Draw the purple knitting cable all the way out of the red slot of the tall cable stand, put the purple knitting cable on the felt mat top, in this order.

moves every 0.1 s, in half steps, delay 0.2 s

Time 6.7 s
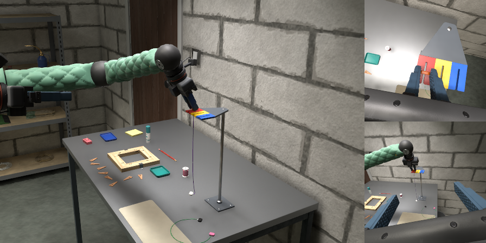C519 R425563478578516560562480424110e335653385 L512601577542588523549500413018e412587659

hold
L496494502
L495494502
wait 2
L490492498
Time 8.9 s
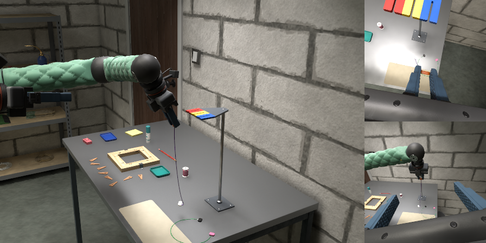C519 R425563478578516560562480424110e335653385 L495605540540589523549501413018e418578639

L492512418498500501500
L493510431
L495508443498500501500
R498496505 L496504462
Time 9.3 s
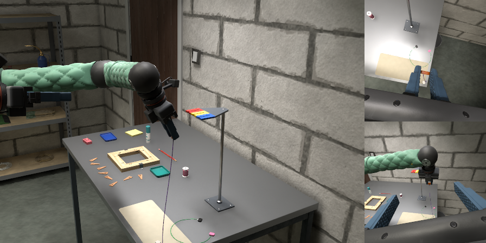C519 R425563478578516560562480424110e335653385 L495608521538590522549501413018e421579623

L497502477498500501500
hold
hold
hold
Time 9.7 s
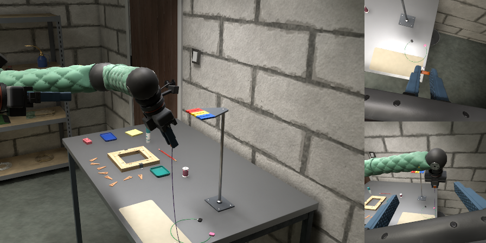C519 R425563478578516560562480424110e336653385 L494609512537590521549500413018e422580615

hold
L498496501
hold
hold
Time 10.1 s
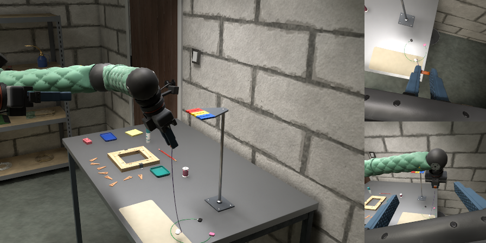C519 R425563478578516560562480424110e335653385 L494610511537590521549500413018e423580614

R497496503
hold
hold
hold
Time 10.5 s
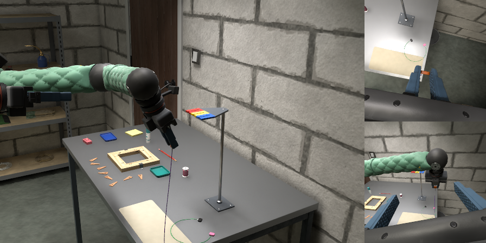C519 R425563478578516560562480424110e336653385 L494609511537590521549500413018e423580614

hold
hold
hold
hold
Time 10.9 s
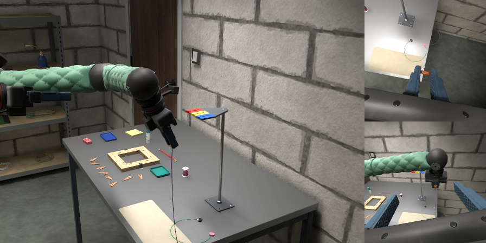C519 R425562478578516560562480424110e336653385 L494609511537590521549500413018e423580614

hold
hold
hold
hold
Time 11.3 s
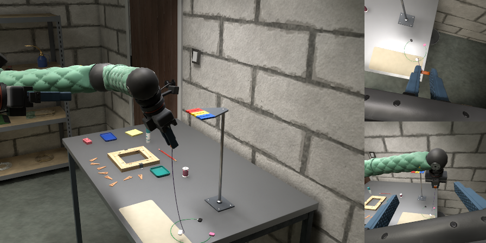C519 R425563478578516560562480424110e336653385 L494609511537590521549500413018e423580614

hold
hold
hold
hold
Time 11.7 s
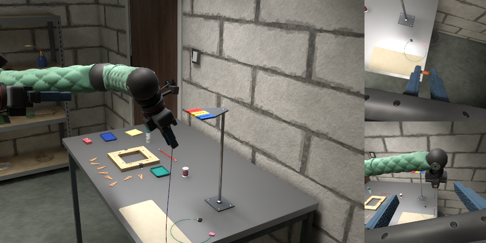C519 R425562478578516560562480424110e336653385 L494609511537590521549500413018e423580614

hold
hold
hold
hold
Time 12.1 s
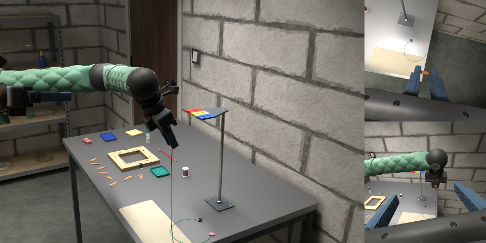C519 R425562478578516560562480424110e336653385 L494609511537590521549500413018e423580614

hold
hold
hold
hold
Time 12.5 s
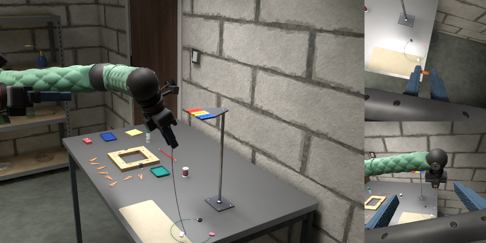C519 R425562478578516560562480424110e336653385 L494609511537590521549500413018e423580614

hold
hold
hold
hold
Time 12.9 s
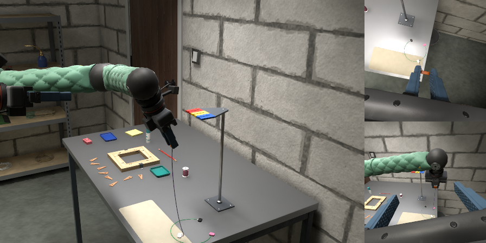C519 R425562478578516560562480424110e336653385 L494609511537590521549500413018e423580614

hold
hold
hold
hold
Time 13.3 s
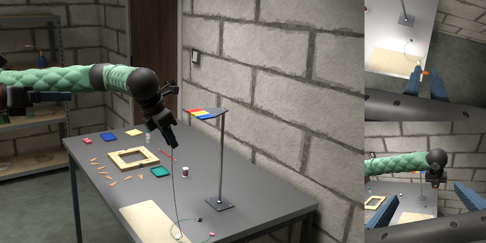C519 R425562478578516560562480424110e336653385 L494609511537590521549500413018e423580614

hold
hold
hold
hold
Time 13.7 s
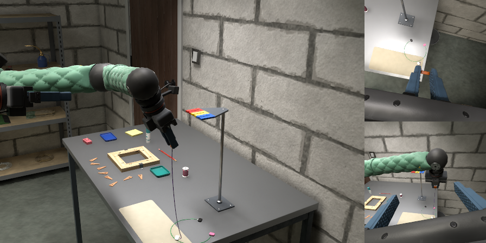C519 R425562478578516560562480424110e336653385 L494609511537590521549500413018e423580614

hold
hold
hold
hold
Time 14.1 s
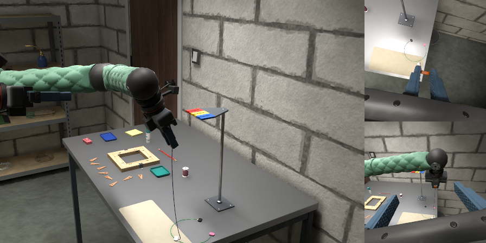C519 R425562478578516560562480424110e336653385 L494609511537590521549500413018e423580614

hold
hold
hold
hold
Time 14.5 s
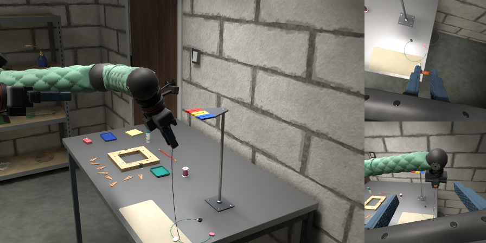C519 R425562478578516560562480424110e336653385 L494609511537590521549500413018e423580614

hold
hold
hold
hold
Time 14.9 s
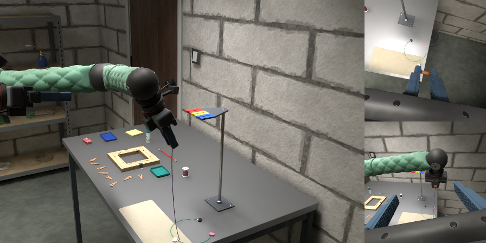C519 R425562478578516560562480424110e336653385 L494609511537590521549500413018e423580614

hold
hold
hold
hold
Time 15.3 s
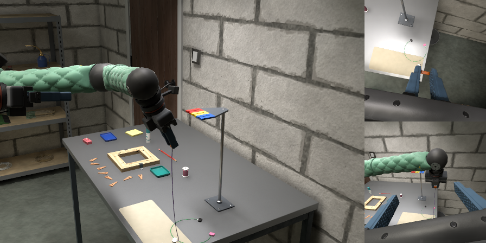C519 R425562478578516560562480424110e336653385 L494609511537590521549500413018e423580614

hold
hold
hold
hold
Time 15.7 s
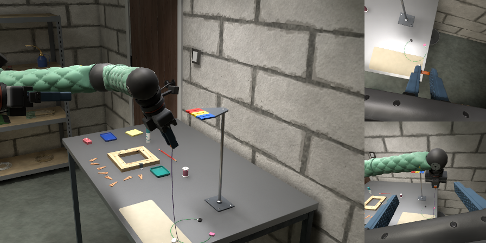C519 R425562478578516560562480424110e336653385 L494609511537590521549500413018e423580614

hold
hold
hold
hold
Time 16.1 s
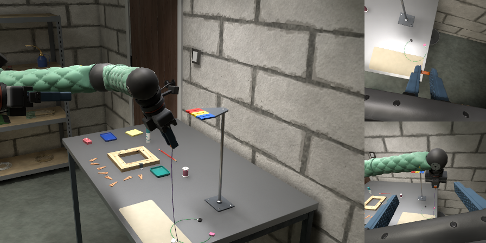C519 R425562478578516560562480424110e336653385 L494609511537590521549500413018e423580614

hold
hold
hold
hold
L493506505498498501500
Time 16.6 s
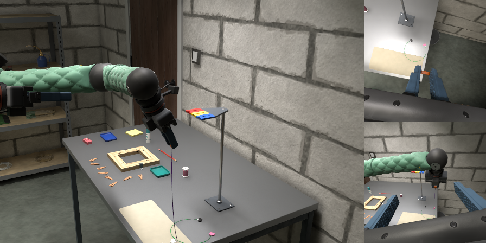C519 R425562478578516560562480424110e336653385 L494609511537590521549500413018e423580614

L491520509496498502500
L483538516495496502500
L476552524491494504500
L464558538487490506500
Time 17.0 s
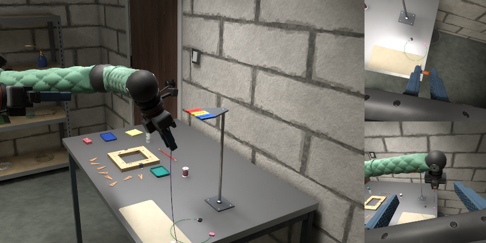C519 R425562478578516560562480424110e336653385 L493614512536591520550499414018e423583617

L454558549484488507500
L449554558482486508500
L447552558482486508500
L445558559482486508500
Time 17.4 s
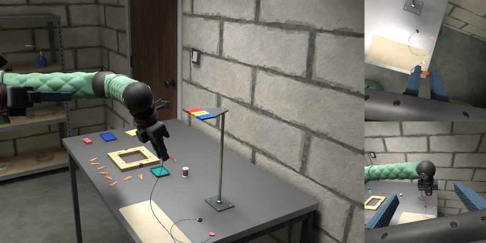C519 R425563478578516560562480424110e336653385 L486625520532594514556493418018e421591627

L450556559482486508500
L455560561480484509500
L460562562480484509500
L463566565480484509500
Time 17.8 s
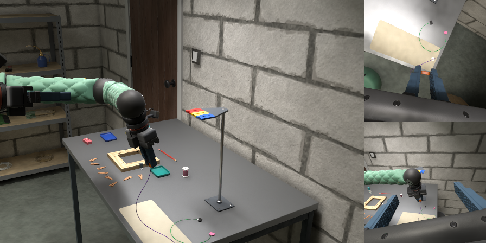C519 R425562478578516560562480424110e335653385 L474638533525597503566485426018e415605648

L467566565482486508500
L474566564482486508500
L477568563480486509500
L483568560479484507500e451544563
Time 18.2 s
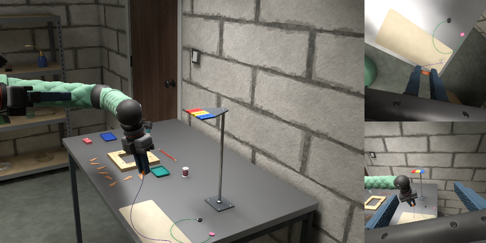C519 R425562478578516560562480424110e335653385 L469651544521598493573480435018e409613661

L486570561481484506500e451538561
L488564558483486505500
L492566556484488507500
L497564552484488507500
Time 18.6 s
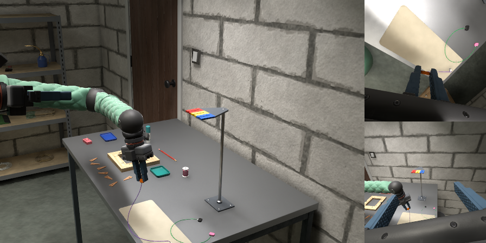C519 R425562478578516560562480424110e335652385 L465665557517597482581476447018e398622676

L501562546485488506500
L502560545486488504500
L505554541486490504500
L509554540486490504500
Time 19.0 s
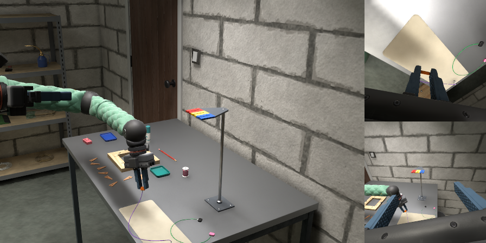C519 R425562478578516560562480424110e335652385 L465679567514595473587475457018e388628687

L510554537489490505500
L509552535489492505500
L511548535490492502500
L508538527492494501500e489514505
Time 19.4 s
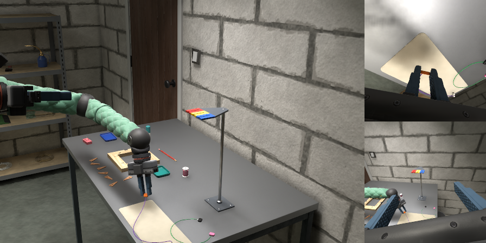C519 R425562479578516560562480424110e335652385 L467691575513593465590474465018e381633692

L504524518494494501500e496508500
hold
hold
hold
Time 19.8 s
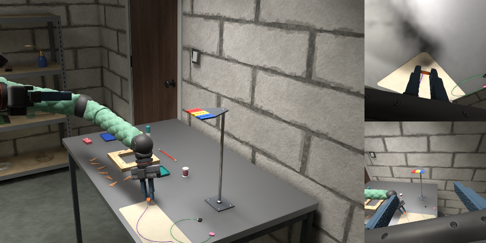C519 R425562479578516560562480424110e335652385 L469698580514591461592474471018e377635695

hold
hold
hold
L499498498
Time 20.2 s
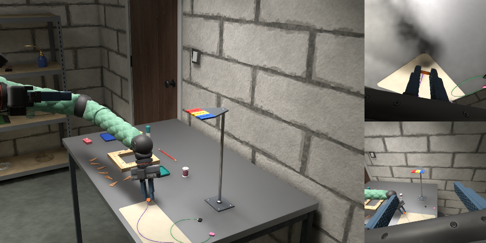C519 R425562478578516560562480424110e335652385 L469698580514591461592474471018e377635696

hold
hold
hold
hold
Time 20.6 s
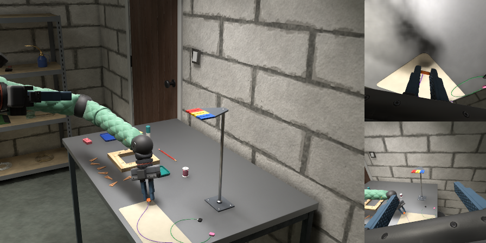C519 R425562479578516560562480424110e335652385 L469698580514591461592474471018e377635695

hold
hold
hold
hold
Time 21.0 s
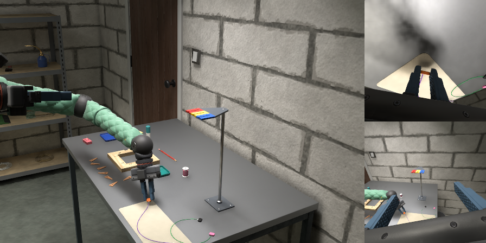C519 R425562479578516560562480424110e335652385 L469698580514591461592474471018e377635695

L497496499500500500518
hold
hold
hold
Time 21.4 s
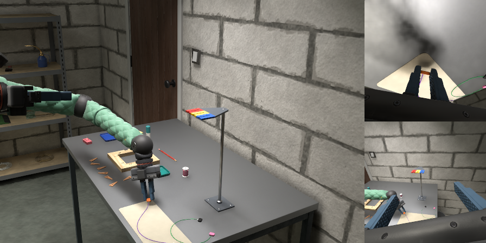C519 R425562479578516560562480424110e335652385 L469698580514591461592474471018e377635695

hold
hold
L498490501
L497480503
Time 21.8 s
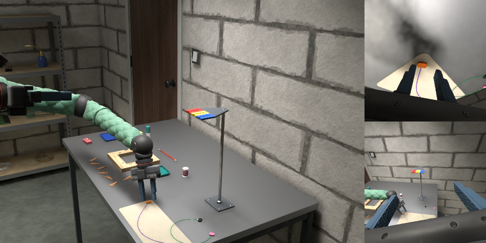C519 R425562479578516560562480424110e335652385 L469698580514591461592474471036e377635695

L496464506
L495446509
L493428514
L492412517
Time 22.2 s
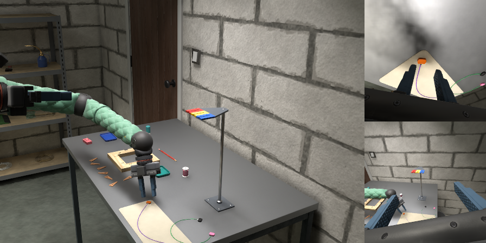C519 R425562479578516560562480424110e335652385 L469694581514591461592474471036e377634696

L490406517
L492410517
L493426514
L495450509
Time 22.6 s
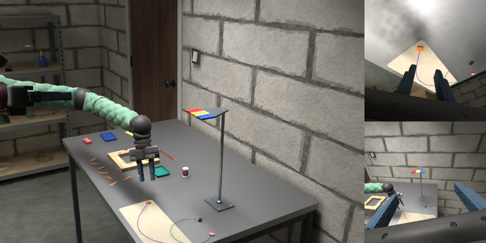C519 R425562479578516560562480424110e335652385 L468677585514591461592473471036e375628700

L497472503
hold
L497494499
L497496499
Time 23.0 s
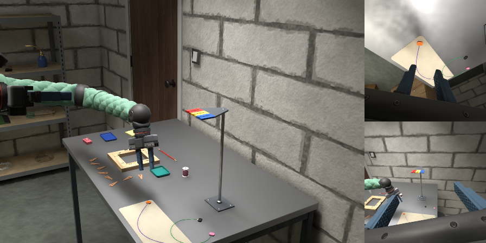C519 R425562479578516560562480424110e335652385 L467668586514591461592474471036e375624702

hold
hold
hold
hold
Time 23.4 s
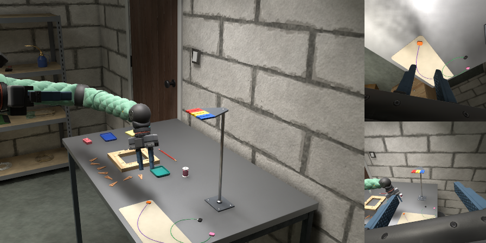C519 R425562479578516560562480424110e335652385 L467668586514591461592474471036e375624702

hold
hold
hold
hold
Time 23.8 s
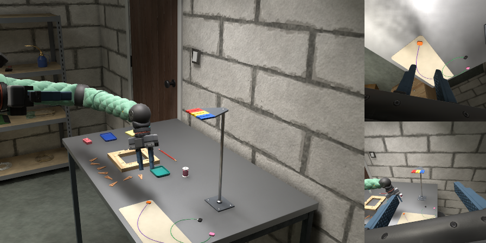C519 R425562479578516560562480424110e335652385 L467668586514591461592474471036e375624702

done
